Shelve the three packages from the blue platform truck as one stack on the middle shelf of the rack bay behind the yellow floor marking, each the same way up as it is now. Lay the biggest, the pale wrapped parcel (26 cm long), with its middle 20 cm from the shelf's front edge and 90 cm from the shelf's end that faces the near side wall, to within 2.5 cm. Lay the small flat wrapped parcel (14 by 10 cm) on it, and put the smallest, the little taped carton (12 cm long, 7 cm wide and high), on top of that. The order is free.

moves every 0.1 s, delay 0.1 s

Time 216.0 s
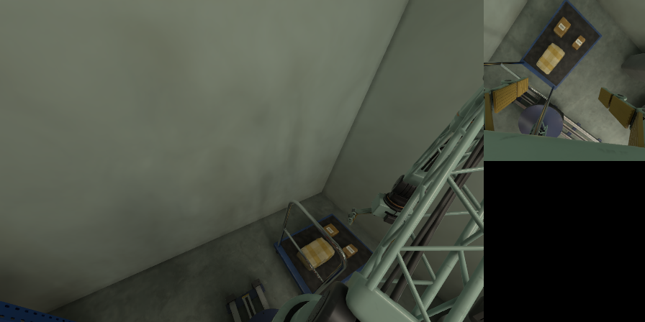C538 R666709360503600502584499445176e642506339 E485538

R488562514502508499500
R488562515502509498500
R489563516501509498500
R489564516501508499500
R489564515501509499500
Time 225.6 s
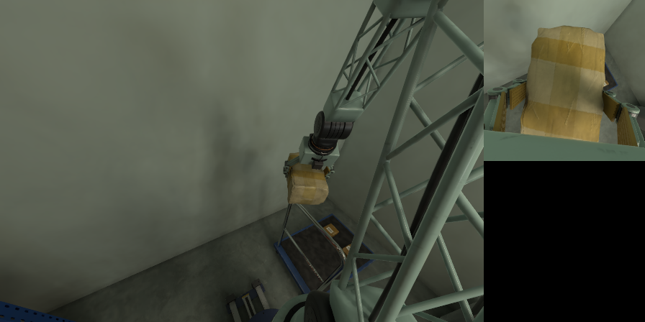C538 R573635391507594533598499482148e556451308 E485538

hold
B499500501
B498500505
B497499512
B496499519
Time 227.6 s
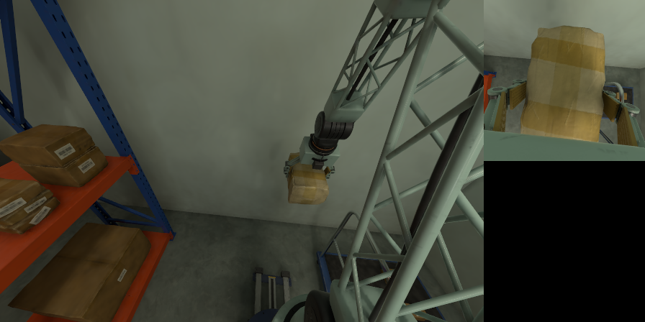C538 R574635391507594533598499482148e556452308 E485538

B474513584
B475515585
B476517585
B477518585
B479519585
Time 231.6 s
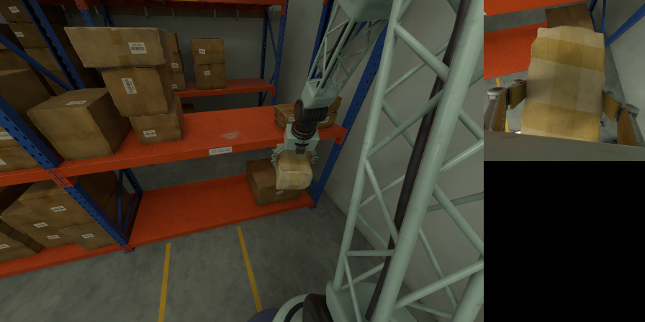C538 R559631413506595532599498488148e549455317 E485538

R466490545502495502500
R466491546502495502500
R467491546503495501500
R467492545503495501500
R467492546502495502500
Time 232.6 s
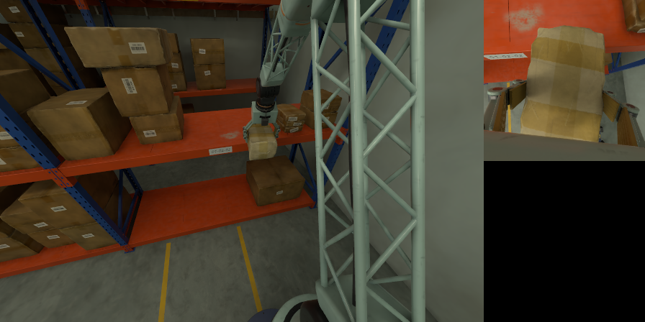C538 R523624462500595532600499504148e534469344 E485538

R467497546503495501500
R468498546503496502500
R468499547502496502500
R467498546503496501500
R467499547503496501500
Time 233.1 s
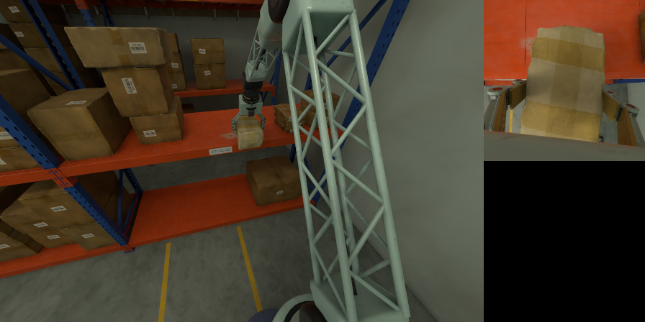C538 R506623487497595532599499511148e526483360 E485538

R468499546503497501500
R468499546503496501500
R467499546503496501500
R467499547504497502500
R467499547503497502500
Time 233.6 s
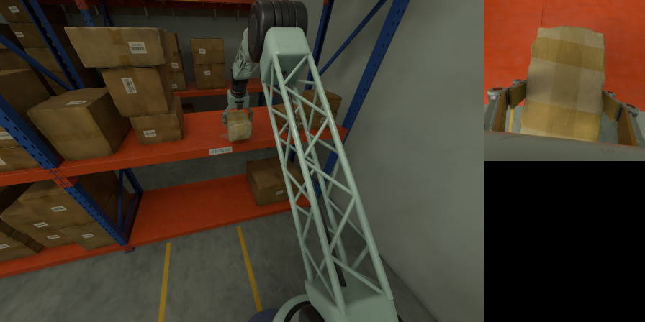C538 R489623512495595531598499518148e517503377 E485538

R468500546503496501500
R472506542504496501500
R476514536
R484521524504499502500
R492524512502499501500
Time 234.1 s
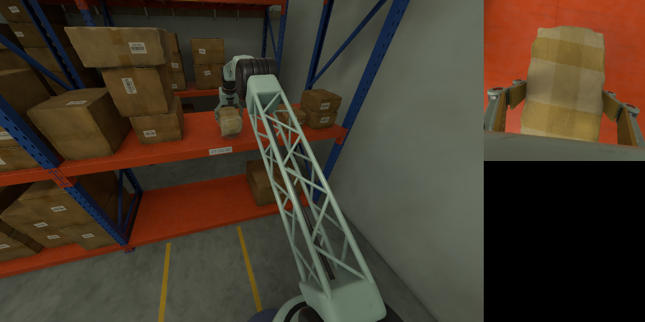C538 R473626535493595532597499524148e508532395 E485538

R498520504502499501500
R500514500
R501507499
hold
hold
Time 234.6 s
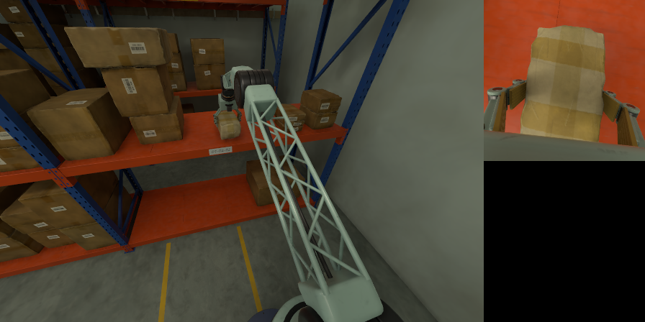C538 R471635538491594534597500525148e507538397 E485538

R500501499
R500498500500500500500
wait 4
R500500500500500500528
hold
hold
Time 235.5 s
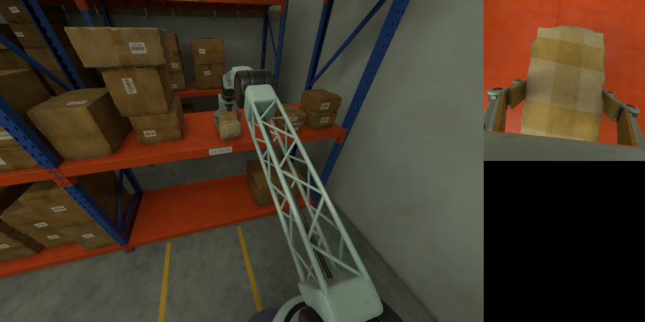C538 R471635538491594534597500525148e507538397 E485538

hold
hold
hold
R501498496
R503490487
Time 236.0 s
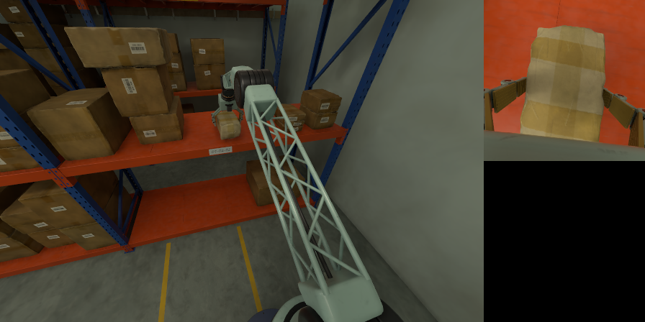C538 R471635538491594534597500525176e507538397 E485538

R506480476
R508469466
R510465461
R511464459
R513467458
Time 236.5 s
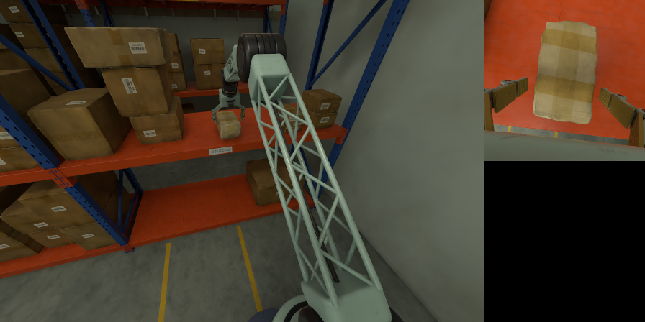C538 R475622523491593535597500525176e510515385 E485538

R518475457496501499500
R523482455496502499500
R528494455495503499500
R531502456494504499466
R534508458494504499500
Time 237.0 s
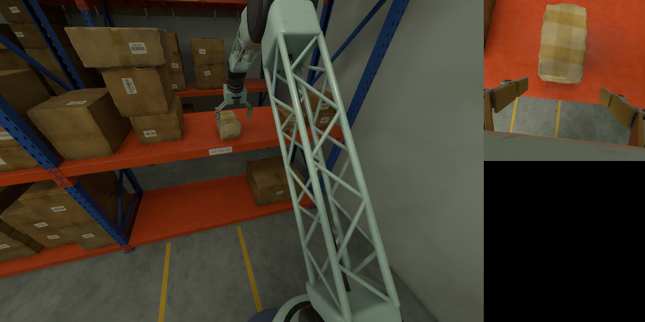C538 R486613499492594534598500522176e517490366 E485538

R534511458494504499500
R534511458494504499500
R534511458494504499500
R534511458494504499500
R534511458494504499500
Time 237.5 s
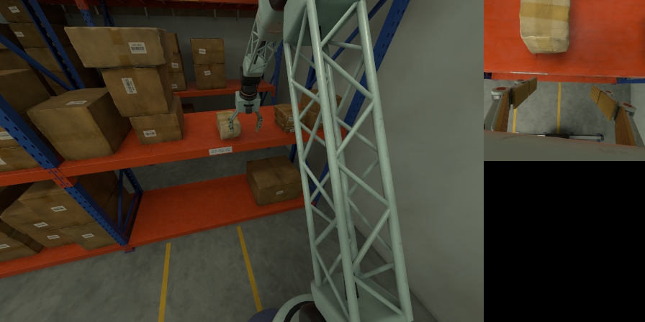C538 R504618476495596528599501514142e526477353 E485538

R534511459494504499500
R534511458494504499500
R534510458495504498500
R534511459495504498500
R534511459495504499500
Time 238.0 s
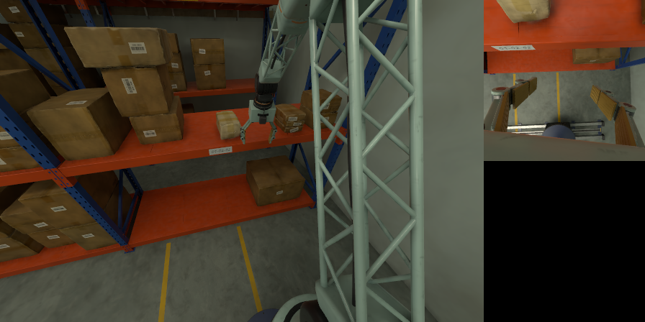C538 R522624452497597523600501507142e534468342 E485538

R534511459494504499500
R534510458494504499500
R533510458495504498500
R534511458495504498500
R533511459495504499500
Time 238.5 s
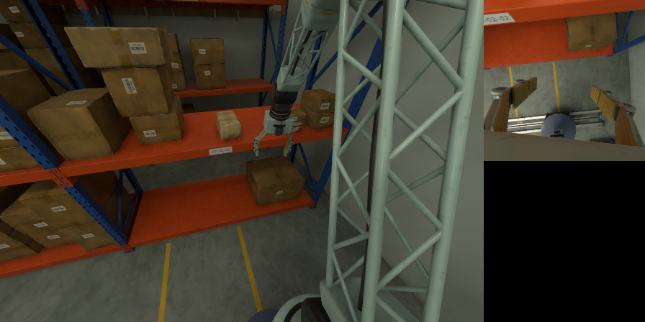C538 R540629430499598518600501500142e542462333 E485538

R532511461495503499500
R530509464495503499500
R526508469495503498500
R520506476496503498500
R510504488
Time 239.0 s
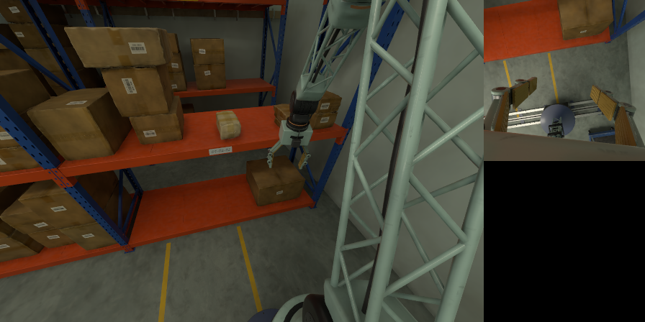C538 R555634410500599512600501494142e550459326 E485538

hold
hold
hold
hold
R500500500 B500500497
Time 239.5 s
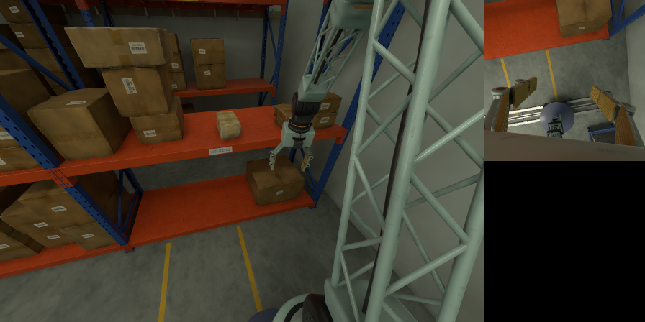C538 R557635408501599511600500493142e550459326 E485538

B500499493
B500498488
B500497483
B500496478
B500496474
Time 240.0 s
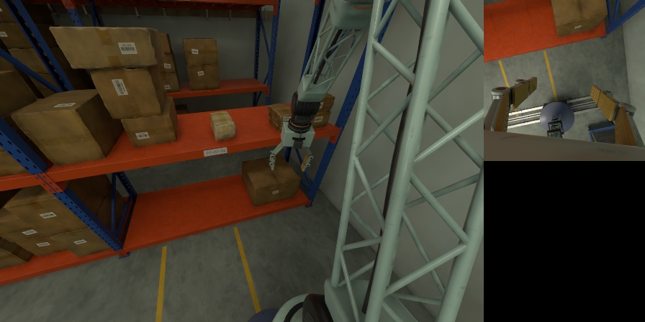C538 R557635408501599510600500493142e550459326 E485538

B500495469
B501494465
B501492461
B501491457
B501489453
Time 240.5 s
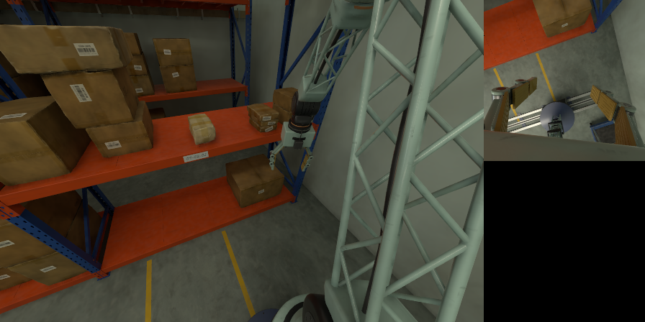C538 R557635408501599510600500493142e549459325 E485538

B502487449
B504486445
B504485441
B505483438
B507481435
